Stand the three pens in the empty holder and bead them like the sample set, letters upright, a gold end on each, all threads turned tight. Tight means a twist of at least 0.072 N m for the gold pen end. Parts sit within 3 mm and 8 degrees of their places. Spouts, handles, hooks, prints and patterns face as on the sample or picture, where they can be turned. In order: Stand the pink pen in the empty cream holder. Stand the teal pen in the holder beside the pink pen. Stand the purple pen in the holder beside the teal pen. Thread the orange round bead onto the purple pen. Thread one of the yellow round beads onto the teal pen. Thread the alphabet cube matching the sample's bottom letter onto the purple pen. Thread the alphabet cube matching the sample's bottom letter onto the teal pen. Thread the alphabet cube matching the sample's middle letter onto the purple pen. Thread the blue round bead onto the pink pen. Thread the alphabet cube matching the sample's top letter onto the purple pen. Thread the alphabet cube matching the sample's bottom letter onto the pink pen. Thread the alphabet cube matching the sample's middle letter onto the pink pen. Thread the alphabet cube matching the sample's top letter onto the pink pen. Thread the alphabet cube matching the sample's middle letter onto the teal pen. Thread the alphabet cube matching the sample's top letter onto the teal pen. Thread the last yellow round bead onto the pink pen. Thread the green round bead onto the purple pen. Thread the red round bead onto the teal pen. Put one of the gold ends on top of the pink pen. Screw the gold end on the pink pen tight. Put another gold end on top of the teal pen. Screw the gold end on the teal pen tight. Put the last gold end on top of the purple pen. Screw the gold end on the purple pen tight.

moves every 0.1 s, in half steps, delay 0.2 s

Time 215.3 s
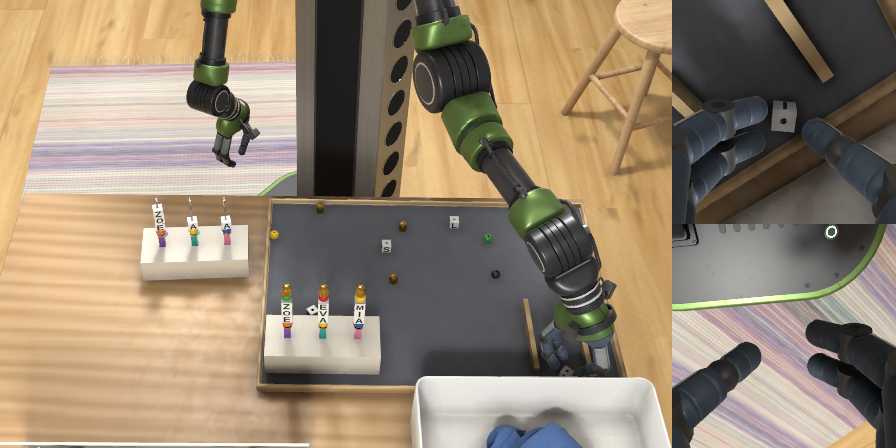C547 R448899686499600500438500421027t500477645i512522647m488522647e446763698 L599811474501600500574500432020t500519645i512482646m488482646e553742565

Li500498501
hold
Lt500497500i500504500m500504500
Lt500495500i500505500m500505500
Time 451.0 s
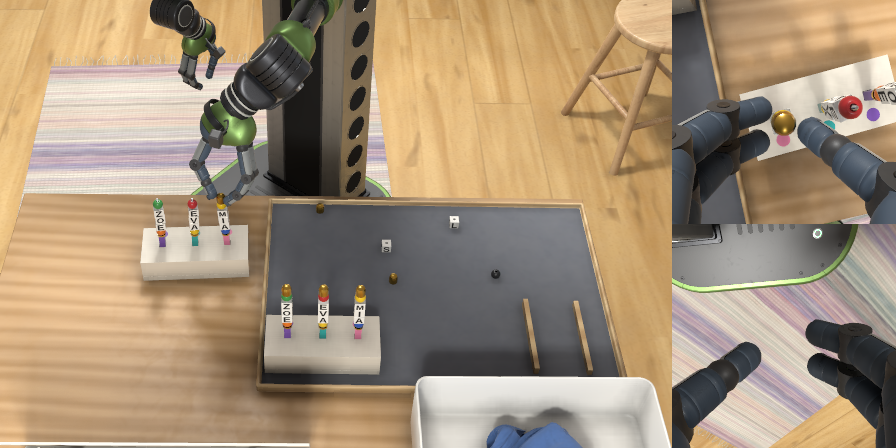C547 R428865716499600500438500421027t500477645i512522647m488522647e426729728 L461779534490591459403501525016t500517646i512484647m488484647e506728636

hold
L502502500500500502500
hold
hold
hold
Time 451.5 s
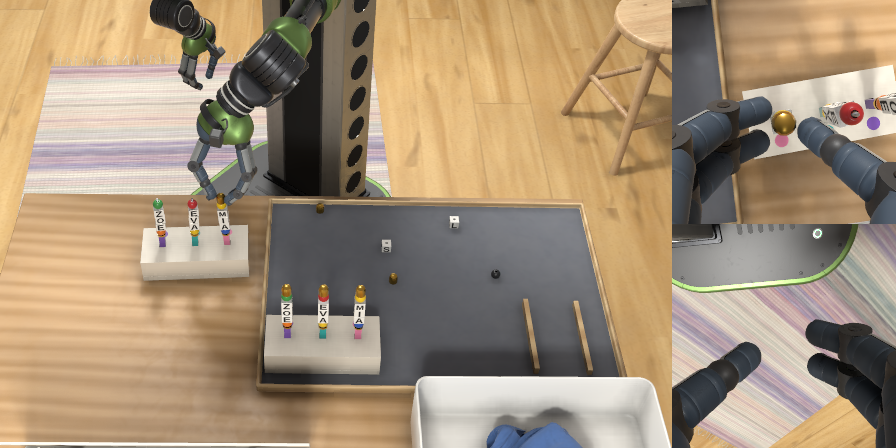C547 R428865716499600500438500421027t500477645i512522647m488522647e426729728 L461779534492591458402501519016t500517646i512484647m488484647e506728637

L496502499
L493502496t500495500i500504500m500505500
Li500505500m500506500
Lt500495500m500506500
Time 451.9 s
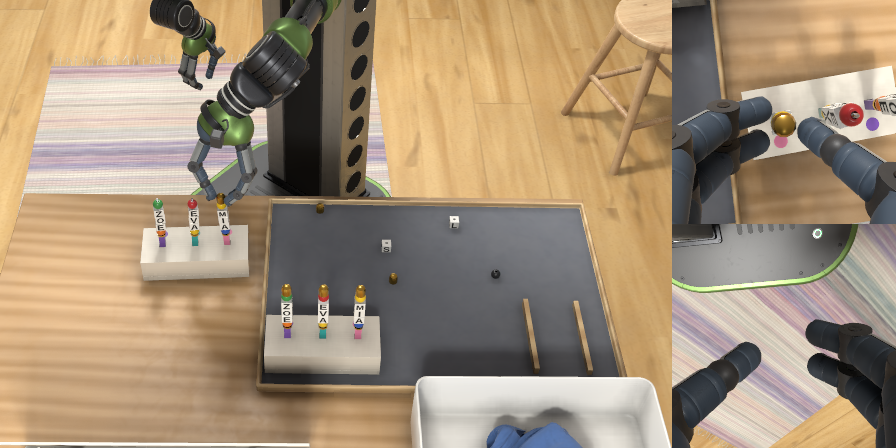C547 R428865716499600500438500421027t500477645i512522647m488522647e426729728 L461779534492591459402500519016t500517646i512484647m488484647e506728637

Lt500495500i500505500m500507499
Lt500499500i500505500m500501499
Lt500495498i500503499m500505498
Lt500487494i500509496m500511495
Lt500484491i500511494m500514494
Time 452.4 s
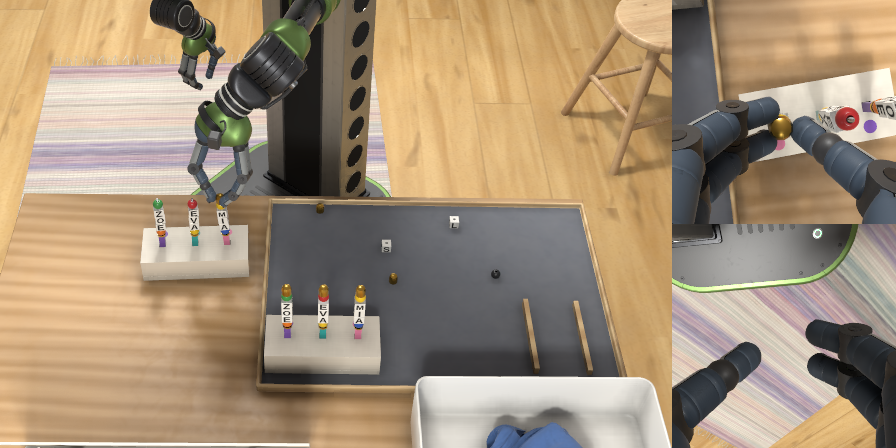C547 R428865716499600500438500421027t500477645i512522647m488522647e426729728 L460779534492591458402500519007t500513646i512489647m488489647e505728637

Lt500485493
Li500511495m500514494
L500500502500500500500
hold
L500500502500502500500
L504500503500516500500
L505500503500530500500
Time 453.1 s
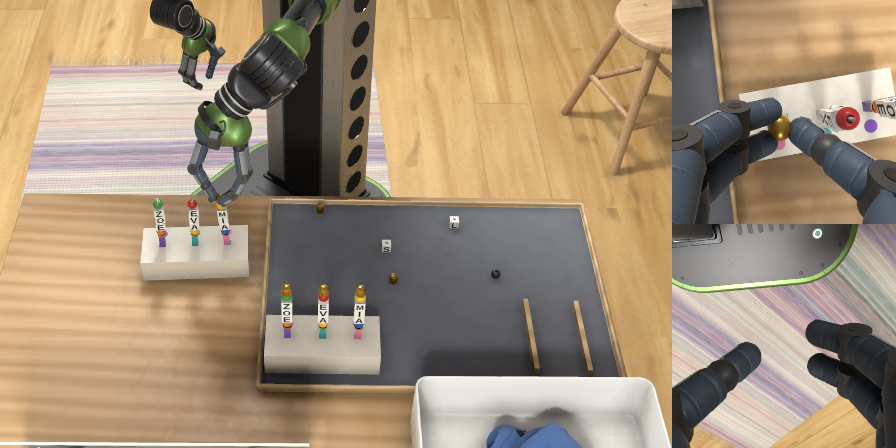C547 R428865716499600500438500421027t500477645i512522647m488522647e426729728 L460780534492591459402500519004t500511645i512490646m488489647e505728636

L507500506500540500500
L507500506500544502500
L507500506500544502500
L505500503500544500500
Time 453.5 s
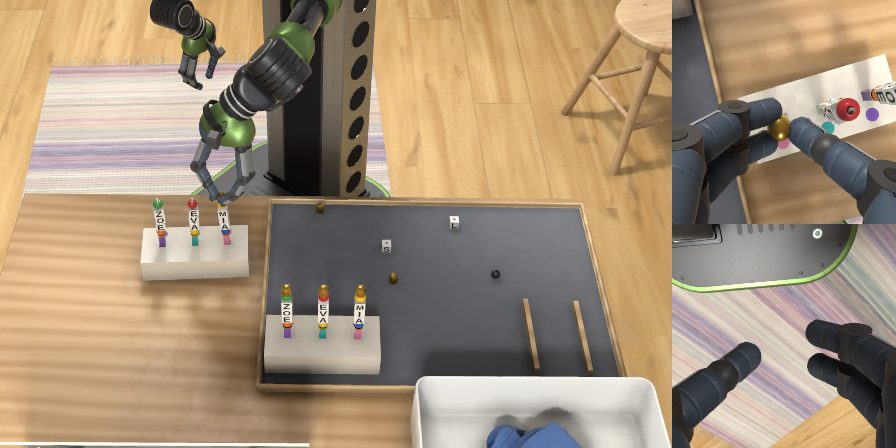C547 R428865716499600500438500421027t500477645i512522647m488522647e426729728 L461779534487591460406501533004t500511645i512490646m488490647e505728634

L504500501500544500500t500484493i500512495m500515494
L502500500500544500500t500482491i500513494m500517493
L502500500502544500500t500480489i500514493m500518492
L500500498502544500500t500480490
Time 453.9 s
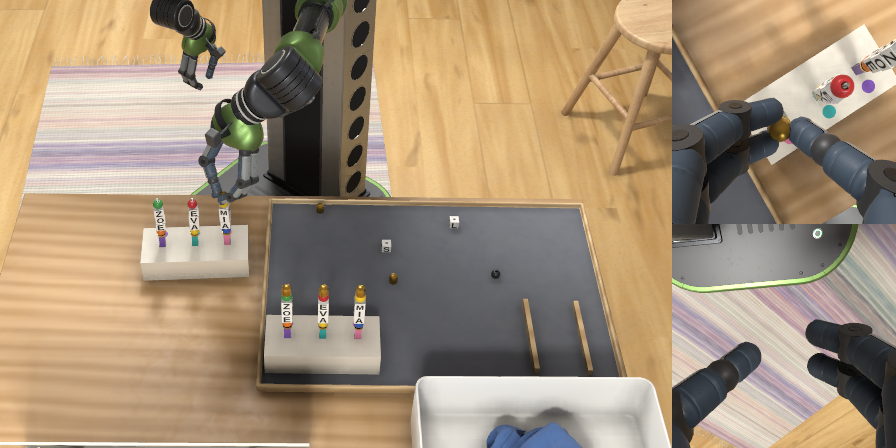C547 R428865716499600500438500421027t500477645i512522647m488522647e426729728 L461779535476591465418501558003t500511645i512491646m488490647e505727628

L500500498500546500500
L500502500500546500500
L500502500500546500500
L500502500500542500500
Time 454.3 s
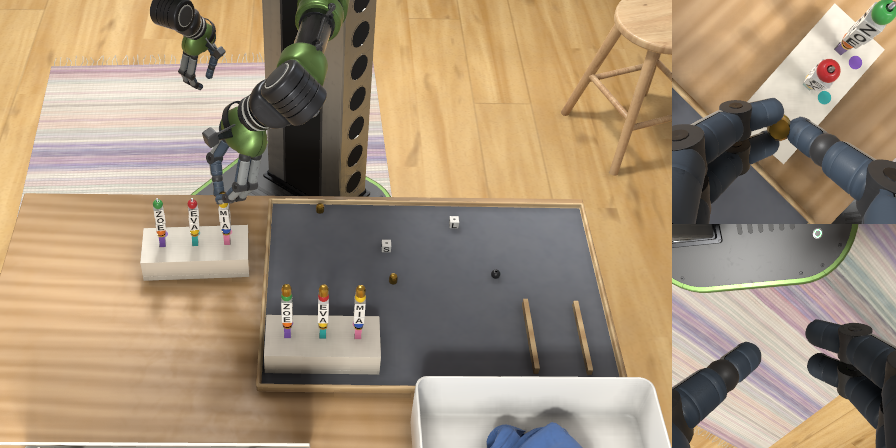C547 R428865716499600500438500421027t500477645i512522647m488522647e426729728 L462779535468591474437500578002t500510645i512491646m488491647e504724620

L500502500500528500500i500516493m500515494
hold
hold
L499502504500502502500
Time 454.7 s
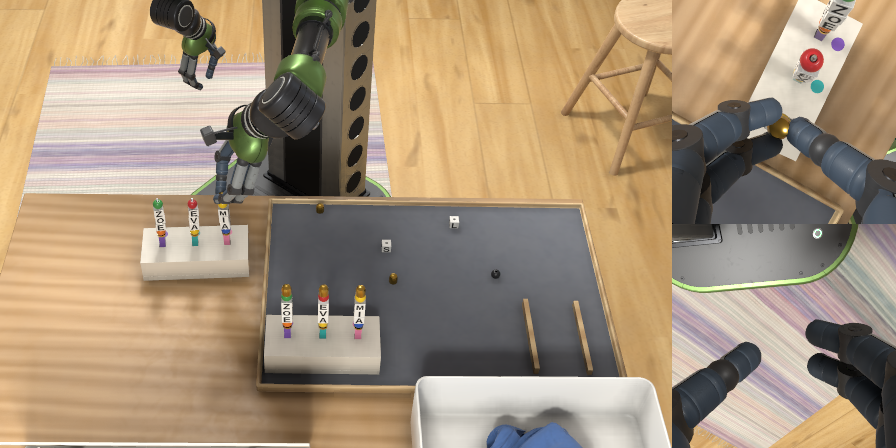C547 R428865716499600500438500421027t500477645i512522647m488522647e426729728 L462779534462591483459500591001t500510644i512490646m488492646e503721613

hold
L498504502
Li500517491
hold
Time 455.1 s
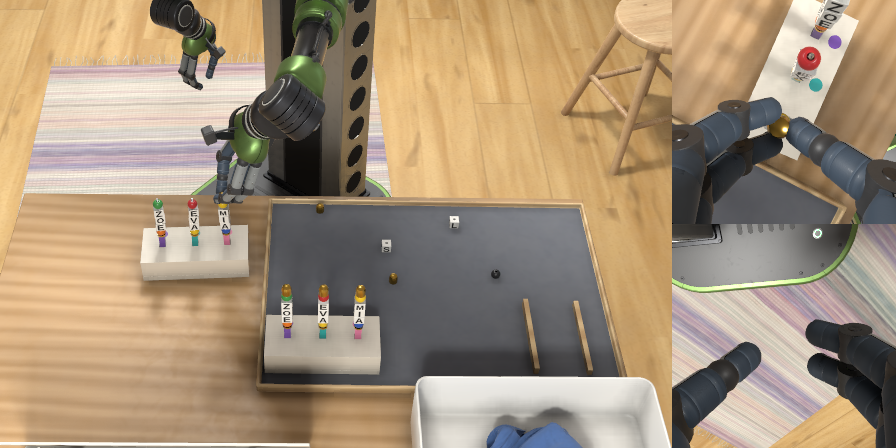C547 R428865716499600500438500421027t500477645i512522647m488522647e426729728 L462779535461591483461500592001t500509644i512490647m488492646e504721613

L500500502
hold
hold
hold
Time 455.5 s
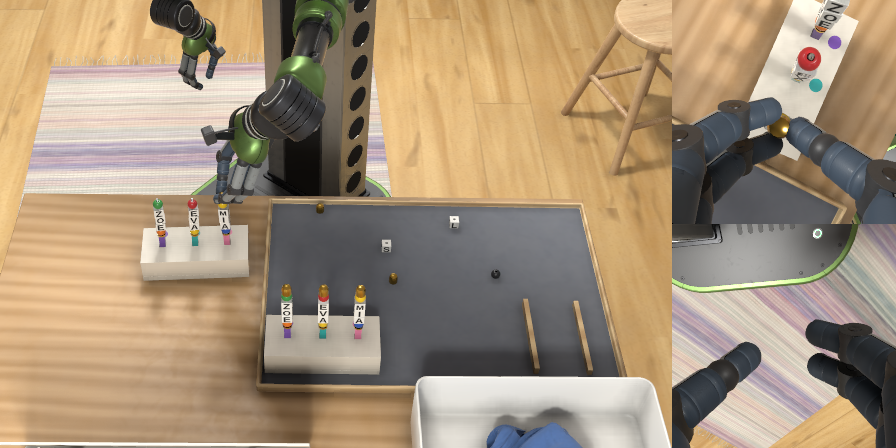C547 R428865716499600500438500421027t500477645i512522647m488522647e426729728 L462779534461591483461500592001t500510644i512490646m488493646e503721612

Lt500484493i500515493m500512495
Lt500493497i500506497m500505498
Lt500501500i500499500m500499500
Lt500502500i500498500m500498500
Lt500503500i500498500m500496500
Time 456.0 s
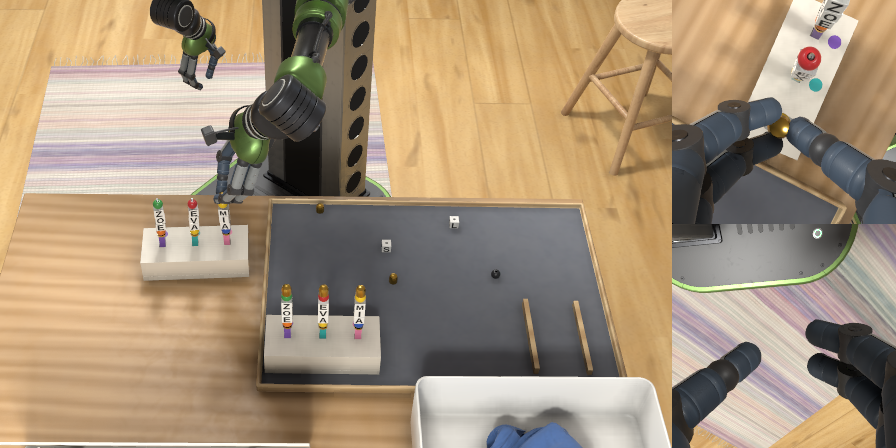C547 R428865716499600500438500421027t500477645i512522647m488522647e426729728 L462779534461591484461500592002t500510645i512490647m488493646e504721612

Lt500504500i500497500m500495500
Lt500507500i500495499m500490500
hold
Li500497500
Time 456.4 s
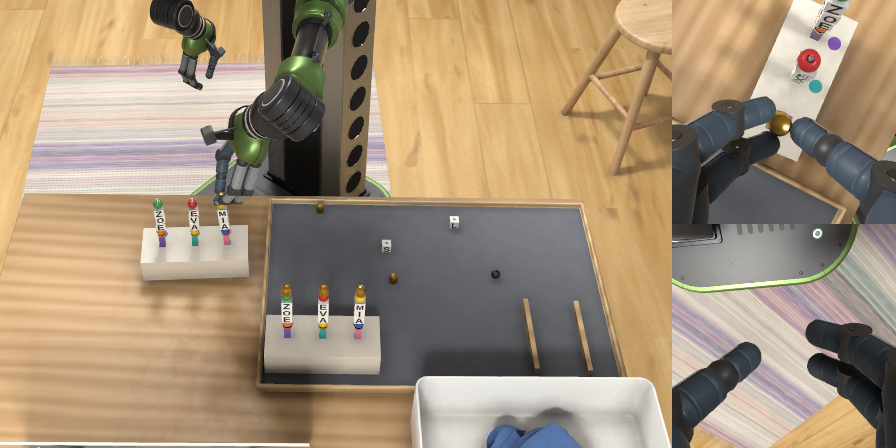C547 R428865716499600500438500421027t500477645i512522647m488522647e426729728 L462779534461591483461500592008t500513645i512486647m488490646e503721612

hold
Lm500499501
hold
Lt500500501
hold
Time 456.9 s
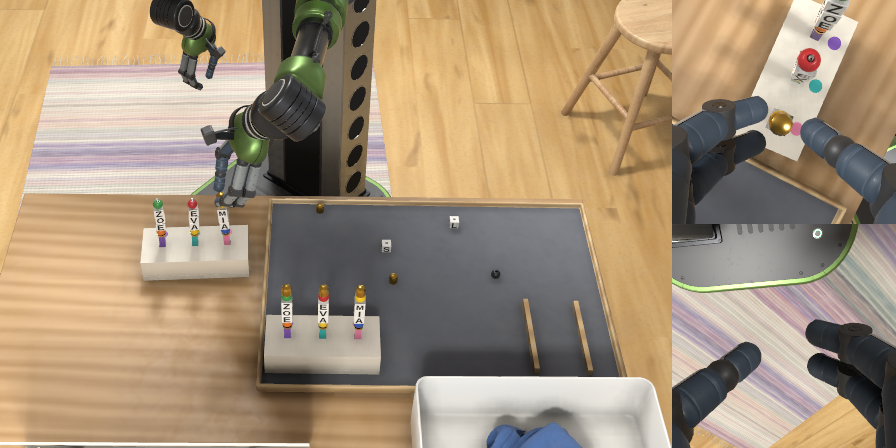C547 R428865716499600500438500421027t500477645i512522647m488522647e426729728 L462779534461591483461500592021t500519646i512482647m488481647e504721612

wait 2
Lt500498500i500502500m500503500
L500502502t500496499i500503499m500503499
L500504502t500498500i500502500m500502500
L498504502500488500500
L497502504500474500500
L499500506500464500500
L499500504500460500500
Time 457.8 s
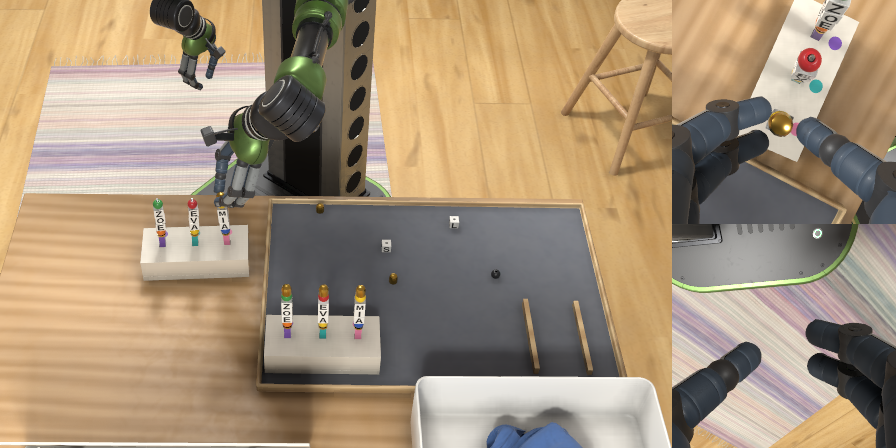C547 R428865716499600500438500421027t500477645i512522647m488522647e426729728 L462779534461591483459500591016t500517646i512484647m488484647e504721613

L497500504500460500500
L497502504500460500500
L497502504498460500500
L497502504498460500500
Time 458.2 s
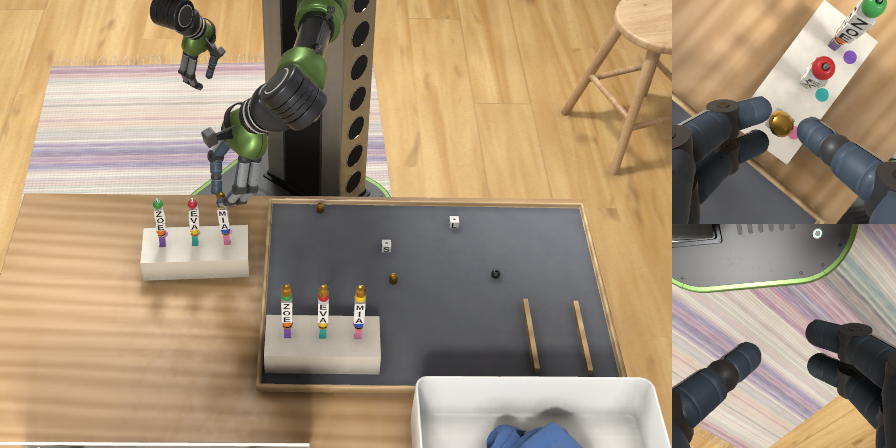C547 R428865716499600500438500421027t500477645i512522647m488522647e426729728 L462779534467591475439500579016t500517646i512484647m488484647e504724620

L497502504500460500500
L498502502500460500500
L500502502500460500500
L498500502498460500500
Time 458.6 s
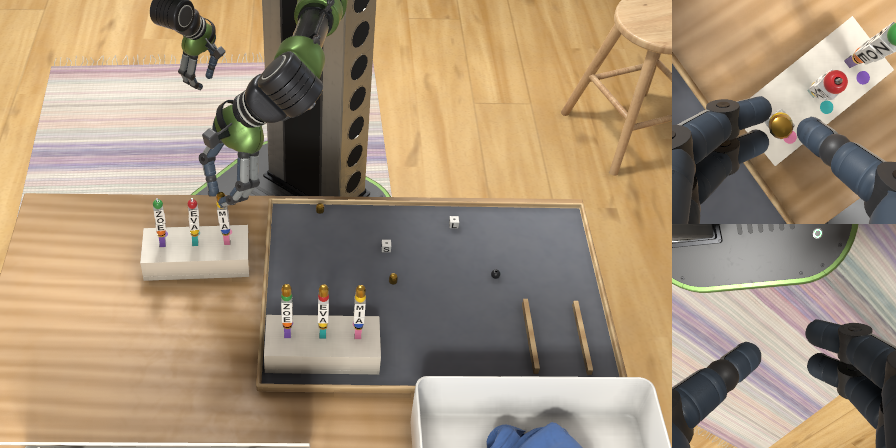C547 R428865716499600500438500421027t500477645i512522647m488522647e426729728 L461779534475591467421500561016t500517646i512484647m488484647e505726627

L497502504498458500500
L498502502498458502500
L498502502500460502500
L498500502498460500500
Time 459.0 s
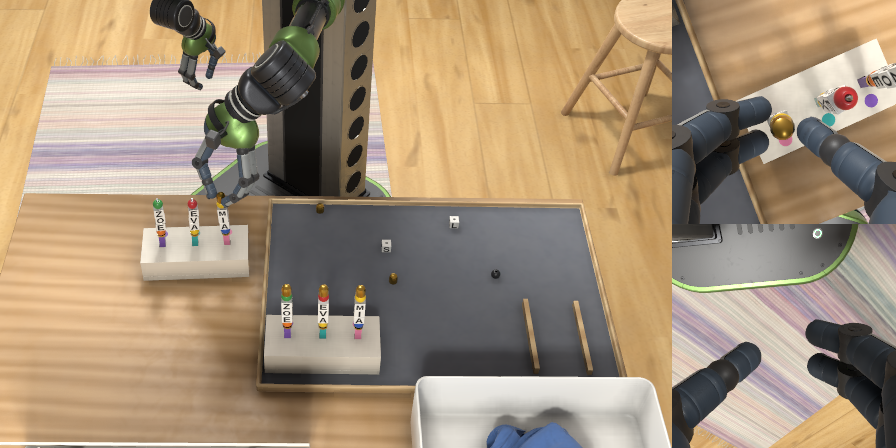C547 R428865716499600500438500421027t500477645i512522647m488522647e426729728 L461780534484591462408501539016t500517646i512484647m488484647e505728633

L498502502498460500500
L498502502498460500500
L500502502500472500500
L502500502500486500500
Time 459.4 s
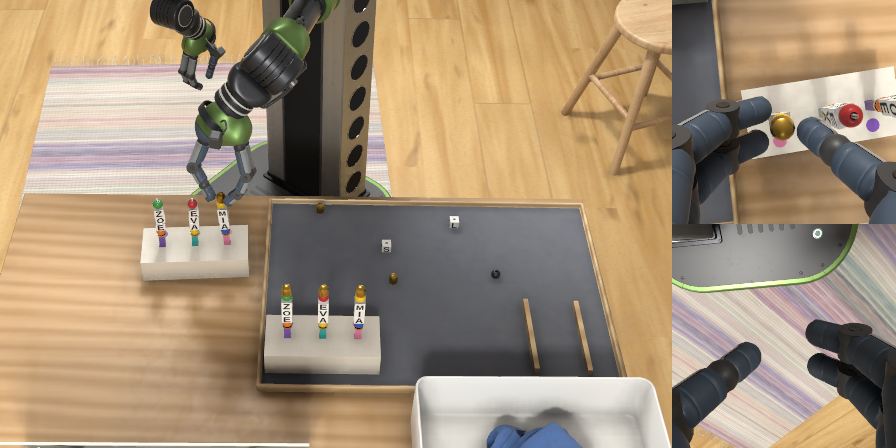C547 R428865716499600500438500421027t500477645i512522647m488522647e426729728 L460780534495591458401501514016t500517646i512484647m488484647e506728638

hold
hold
L498500500
L496500497498500502500t500495500i500504500m500505500
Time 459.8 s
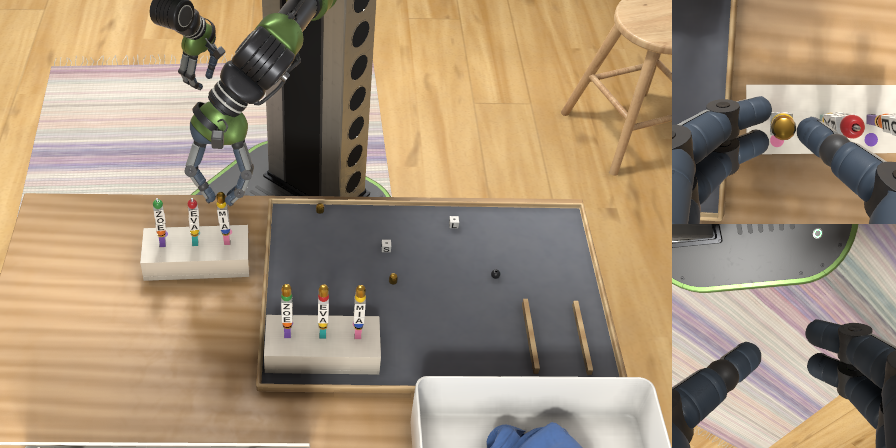C547 R428865716499600500438500421027t500477645i512522647m488522647e426729728 L461780534500591458400501501016t500517646i512484647m488484647e506728639

Lt500494500i500505500m500506500
L498500500t500494500i500505500
L500500502t500499500i500505500m500501500
Li500505500m500501499
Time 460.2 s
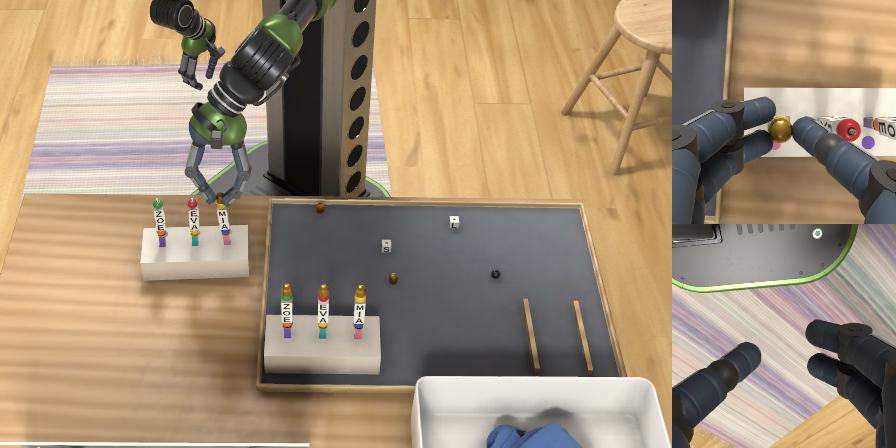C547 R428865716499600500438500421027t500477645i512522647m488522647e426729728 L460780534499590457400500501009t500513646i512487647m488487647e506728639

Lt500500499i500506500
Lt500490496i500505498m500508497
Lt500483493i500508495m500513495
Lt500483492i500509494m500514494
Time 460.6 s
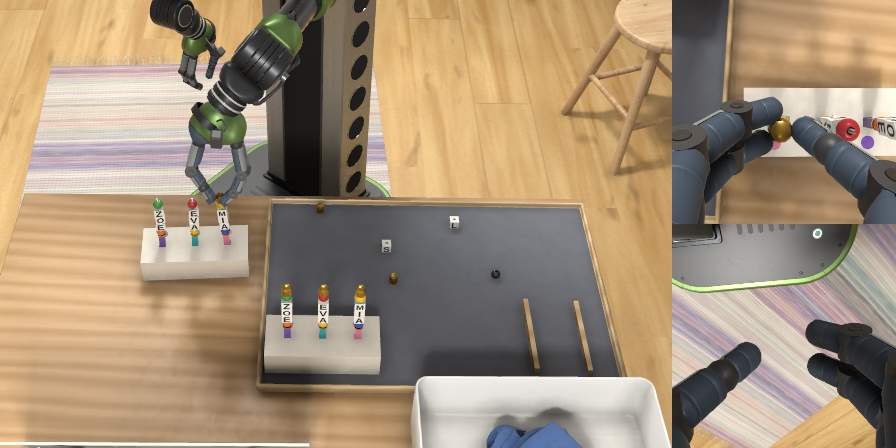C547 R428865716499600500438500421027t500477645i512522647m488522647e426729728 L460780534499590457400500501007t500513646i512491648m488486647e506728639

Lt500485493
Li500510496m500514495
Li500510496
L500500502500502500500
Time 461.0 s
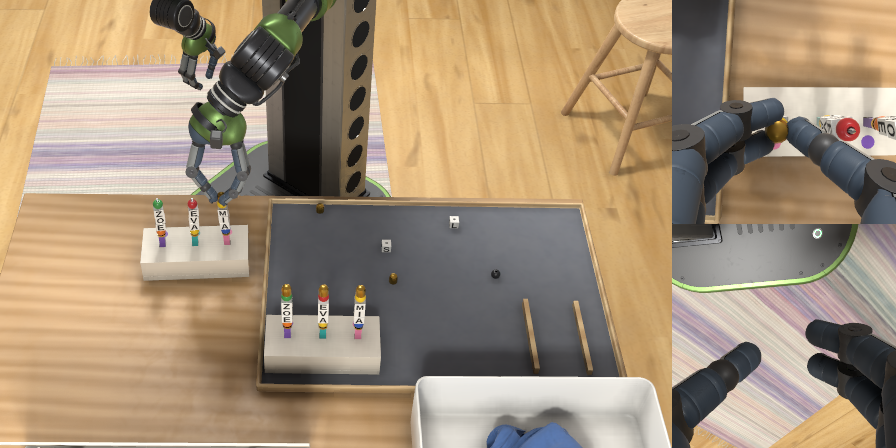C547 R428865716499600500438500421027t500477645i512522647m488522647e426729728 L460780534500591458400500501003t500509645i512491646m488487647e506728639

L504500503500514500500
L505500503500528500500
L508500502500538502500
L508500502500540502500
L507500504500542500500i500511495m500515494
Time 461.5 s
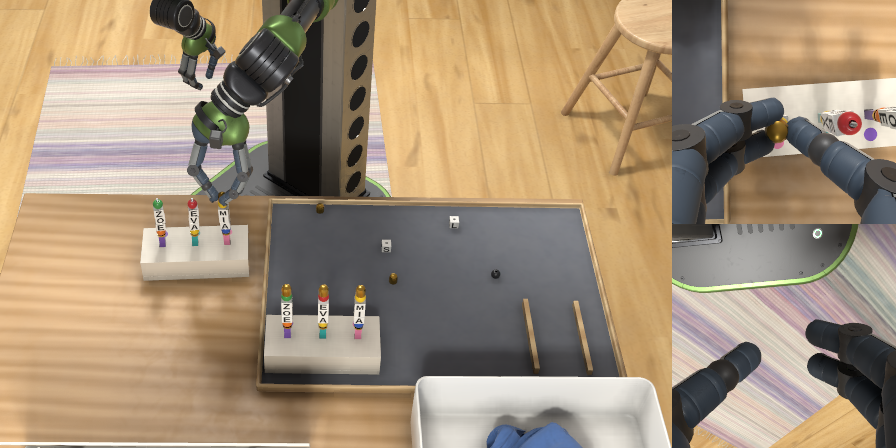C547 R428865716499600500438500421027t500477645i512522647m488522647e426729728 L460780534495591458401500512003t500509645i512491646m488487647e506728638

L506500501500542500500t500484492i500513494m500517493
L504500501500542500500t500482491i500514493m500518492
L504500501500540500500t500481490m500519492
L504500501500540500500
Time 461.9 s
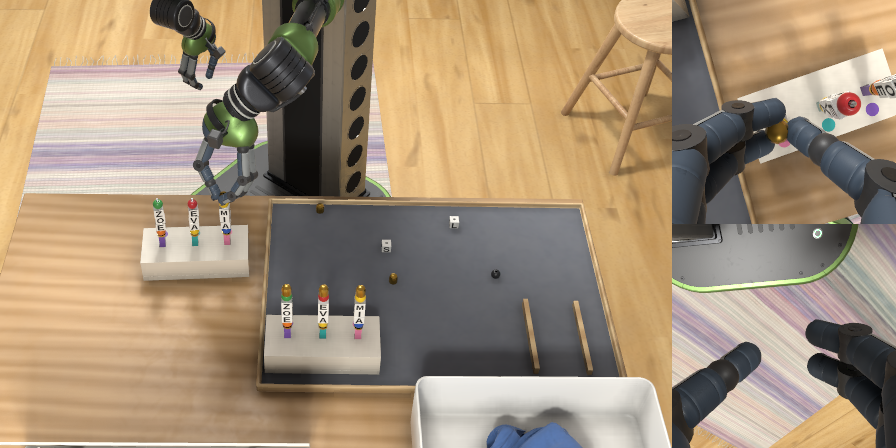C547 R428865716499600500438500421027t500477645i512522647m488522647e426729728 L461779534484591461407500537002t500510645i512493646m488487647e506728634

L504500501500540500500i500509496
L504500501500540500500
L502500500500540500500
L502500500500540500500
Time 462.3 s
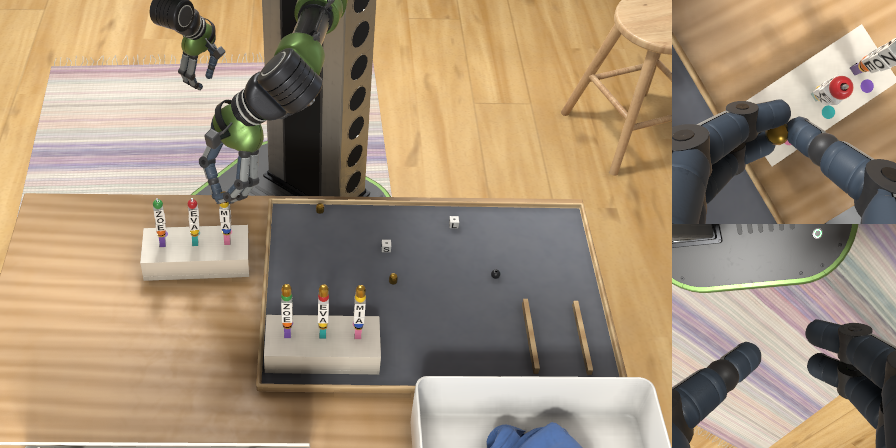C547 R428865716499600500438500421027t500477645i512522647m488522647e426729728 L461779534475591466419500559001t500509645i512495645m488488646e505727628

L502500500500542500500
L502500500500542500500
L502500500500540502500
L502500500500540502500
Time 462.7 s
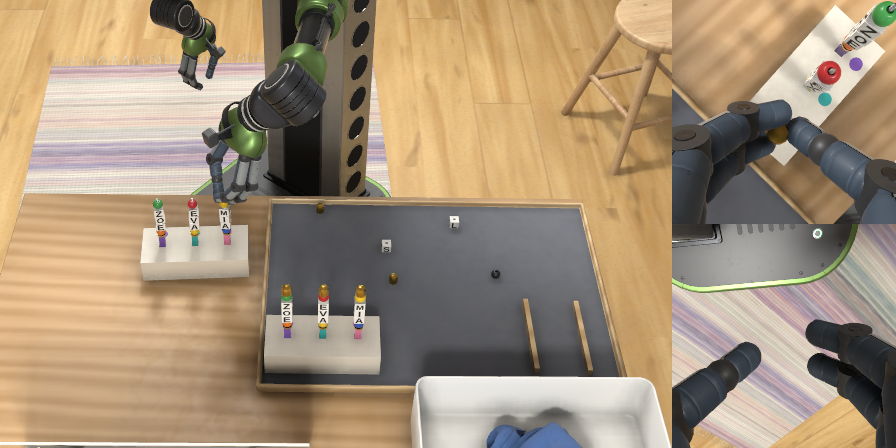C547 R428865716499600500438500421027t500477645i512522647m488522647e426729728 L462779534468591473437500578000t500509645i512496645m488488646e505725622

L502500500500538500500t500486494i500503499m500514495
L502500500500526500500i500502499
L502500502500514500500t500485493i500504498m500517493
Lm500516494
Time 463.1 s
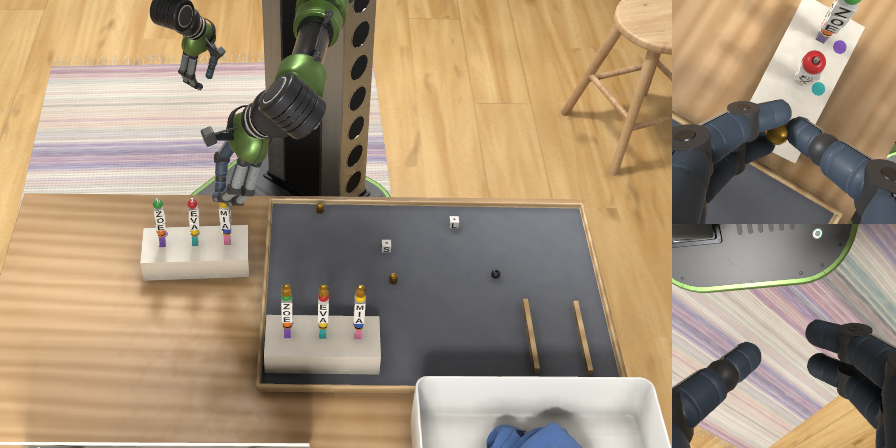C547 R428865716499600500438500421027t500477645i512522647m488522647e426729728 L462779534462591482458500591001t500510645i512495645m488488647e504722614

Lt500483492i500506497m500517493
Lt500482491i500507497m500518492
hold
Lt500485493i500505498m500517493
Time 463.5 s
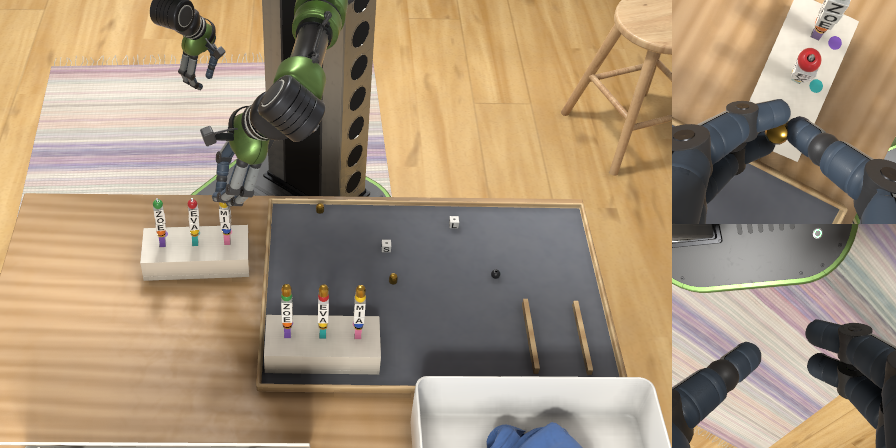C547 R428865716499600500438500421027t500477645i512522647m488522647e426729728 L462779534461591483461500592001t500509645i512495645m488488647e503721612

Lt500488494i500504498m500513495
Lt500496498i500501499m500505498
Lt500501500i500499500m500499500
Lt500502500i500498500m500498500
Lt500503500i500496500m500497500
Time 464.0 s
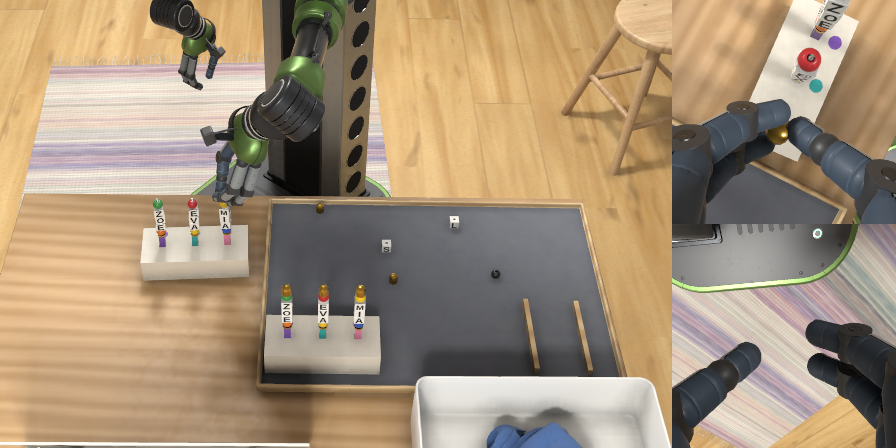C547 R428865716499600500438500421027t500477645i512522647m488522647e426729728 L462779534461591483461500592002t500510645i512495645m488487647e503721612

Lt500504500i500495500m500496500
Lt500507500i500489501m500494500
Li500489502
Li500492501m500499500
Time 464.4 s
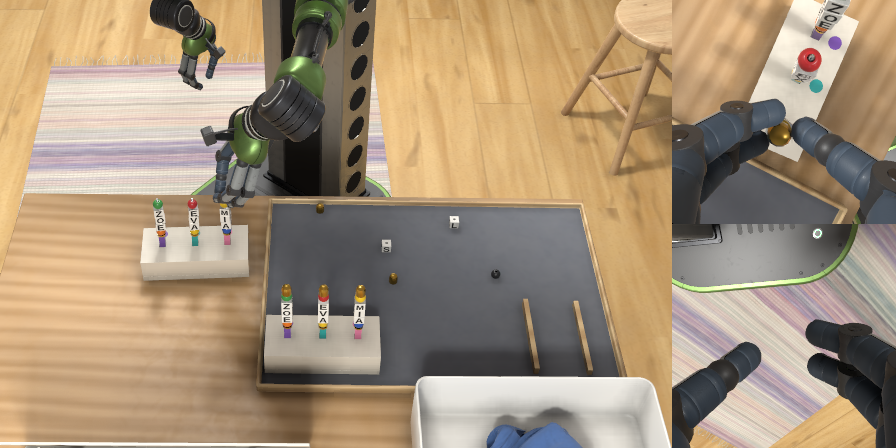C547 R428865716499600500438500421027t500477645i512522647m488522647e426729728 L462779534461591483461500592010t500514645i512491645m488483647e503721612

Li500497501
Lm500502500
hold
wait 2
Lt500499500m500501500
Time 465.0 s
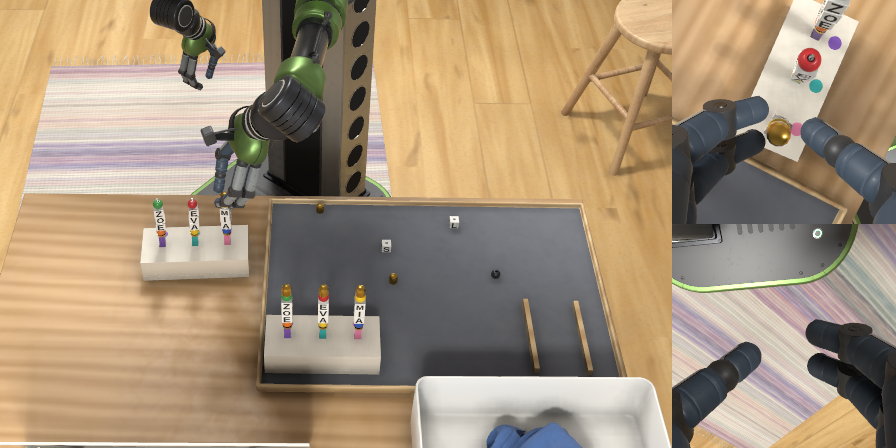C547 R428865716499600500438500421027t500477645i512522647m488522647e426729728 L462779534461591483461500592020t500519645i512482647m488482647e503721612

hold
L500500502500492500500
L500500502500478500500
L497502504500466500500
L497502504500460500500
L497502505500458500500
L499500504500458500500
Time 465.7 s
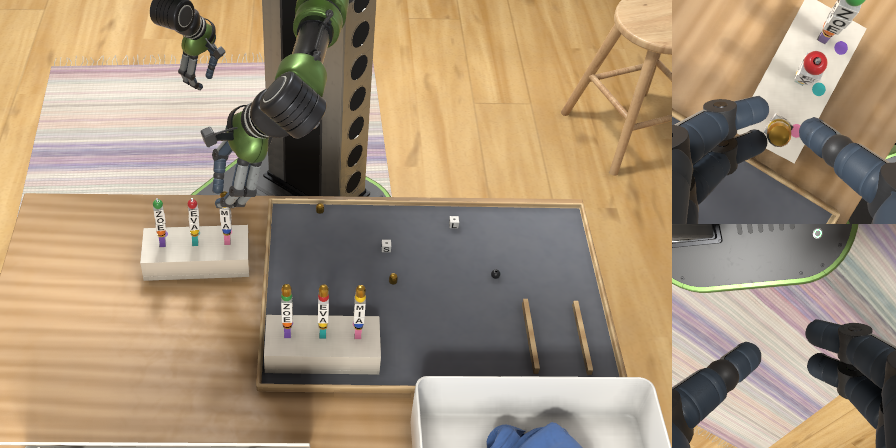C547 R428865716499600500438500421027t500477645i512522647m488522647e426729728 L462779534463591479451500587019t500518645i512482647m488483647e504722616

L497500504500458502500
L497502504498458502500
L498502502498458500500
L500500502498460500500
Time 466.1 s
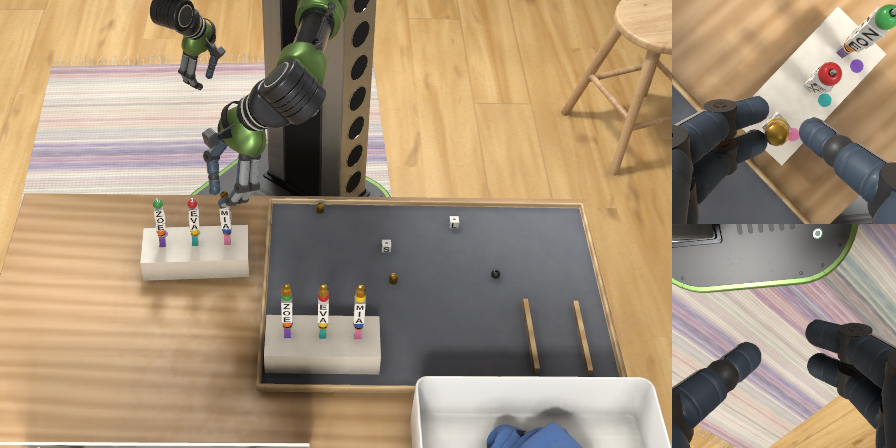C547 R428865716499600500438500421027t500477645i512522647m488522647e426729728 L461779534470591471430500571019t500518645i512482647m488483647e505725623

L500500502500460500500
L497500504500458500500
L497502504500458500500
L498502502500458502500
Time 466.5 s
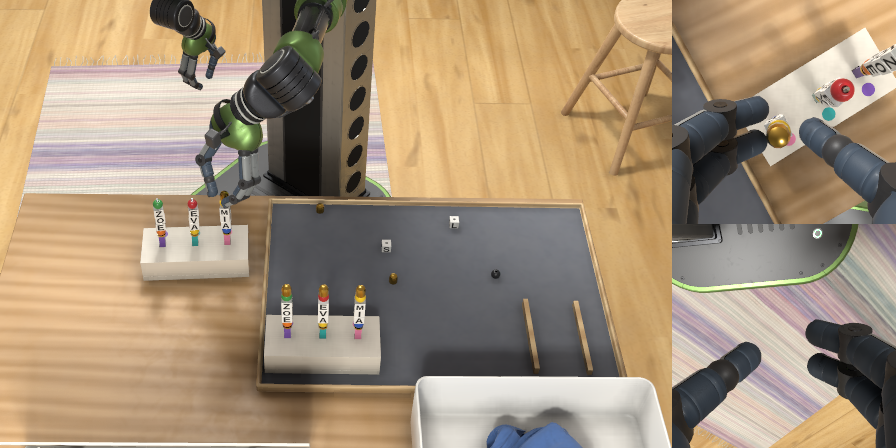C547 R428865716499600500438500421027t500477645i512522647m488522647e426729728 L461779534479591464414500551019t500518645i512482647m488483647e505727630

L498502502498460502500
L498500502498460500500
L500500502498468500500
L500500502500480500500
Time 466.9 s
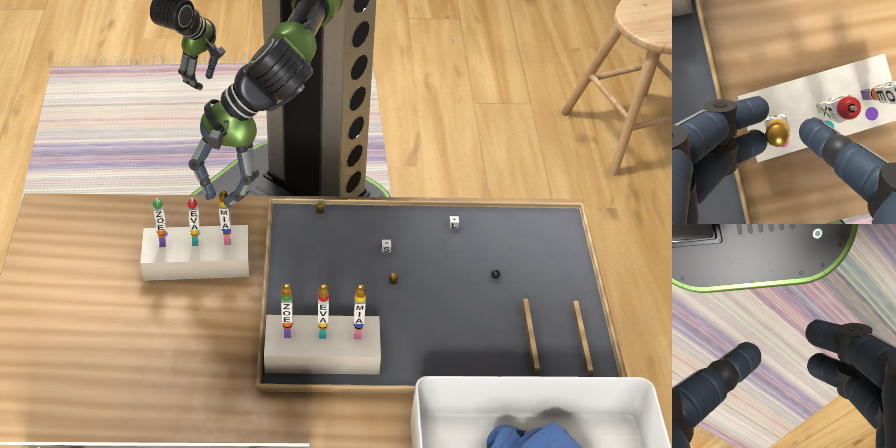C547 R428865716499600500438500421027t500477645i512522647m488522647e426729728 L461779534489591460404500526019t500518645i512482647m488483647e506728636

hold
hold
hold
hold
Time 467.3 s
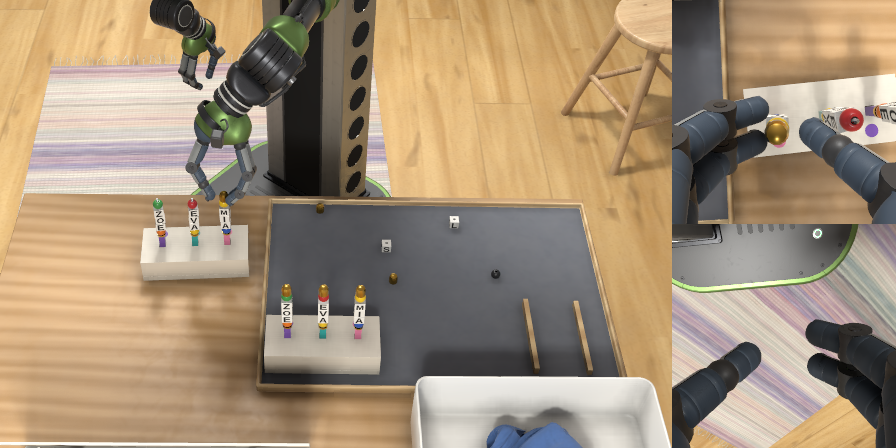C547 R428865716499600500438500421027t500477645i512522647m488522647e426729728 L461779534495591458401500512019t500518645i512482647m488483647e506728638

L504500503
Lt500496500i500505500m500505500
L503502505t500495500
Li500505500m500505500
L502502502t500495500i500506500m500506500
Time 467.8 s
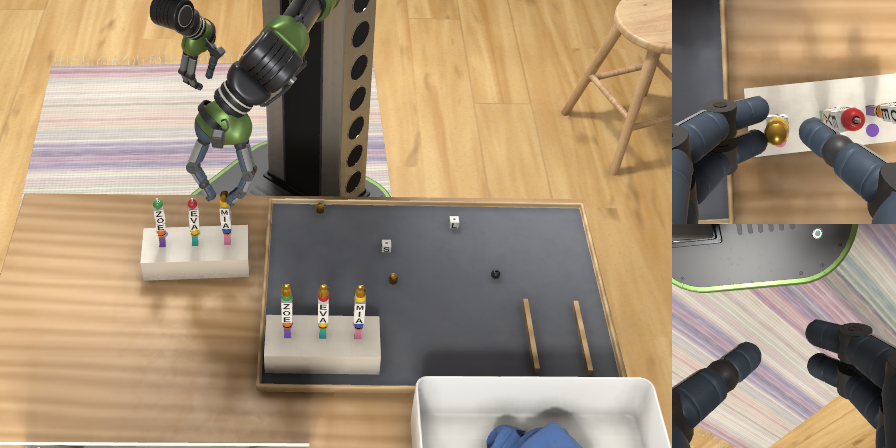C547 R428865716499600500438500421027t500477645i512522647m488522647e426729728 L461779534495591458401500512017t500518645i512483647m488483647e506728638

Lt500495500i500505500m500506500
Lt500501500i500506500m500501500
Lt500498499i500501499m500503499
Lt500490496i500506497m500508496
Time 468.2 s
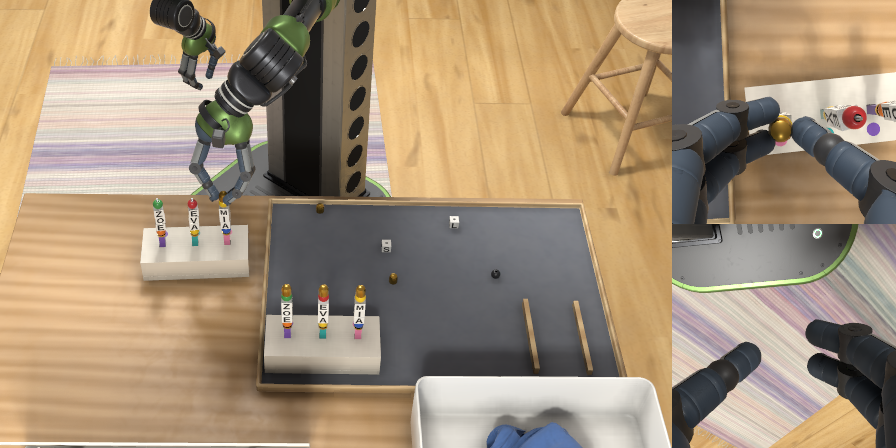C547 R428865716499600500438500421027t500477645i512522647m488522647e426729728 L461779535495591458401500512007t500513646i512489647m488488648e506728639

Lt500482492i500510495m500514494
Li500511495
Lt500485493
hold
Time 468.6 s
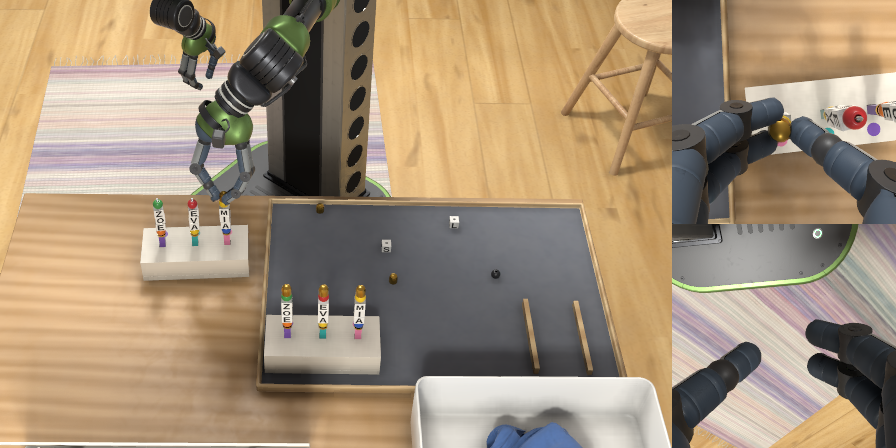C547 R428865716499600500438500421027t500477645i512522647m488522647e426729728 L461780535495591458401500512004t500511645i512491646m488489647e506728639

Lt500486494
hold
L500500502498504502500
L502500500498516502500
L502500500498528500500
L502500498500538500500
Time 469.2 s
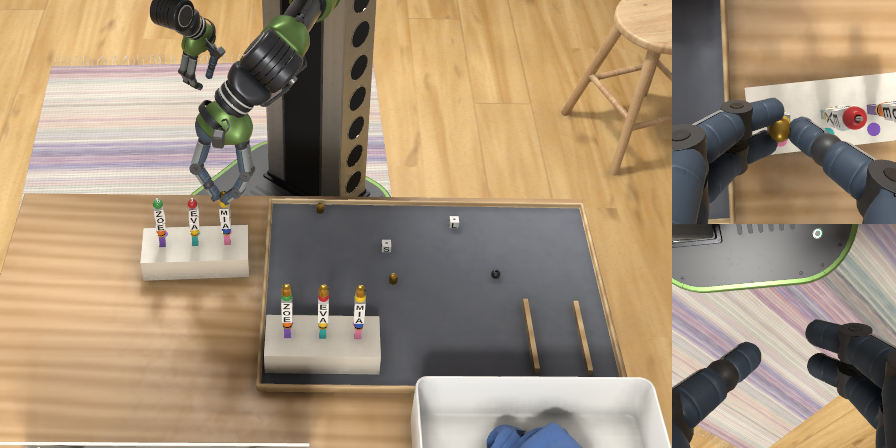C547 R428865716499600500438500421027t500477645i512522647m488522647e426729728 L461780534495591458401500512004t500511645i512491646m488489647e506728639

L502500498500540500500
L502500500500542500500
L504500501500542500500
L502500500500542500500t500484492i500510495m500514494
